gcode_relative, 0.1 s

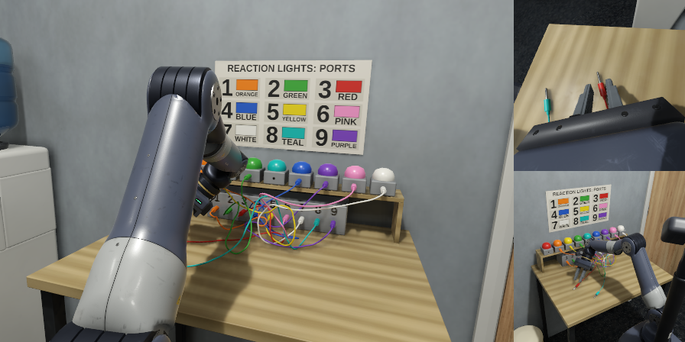R 525 210 868, -31 60 -73, 89 46 0, 26. Base. Camera -175 -219 1175, 94 28 -20, 29 -96 3

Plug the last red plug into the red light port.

G91 G1 X0.0 Y-0.1 Z-2.5 A0.0 B0.0 C0.3 S25.6
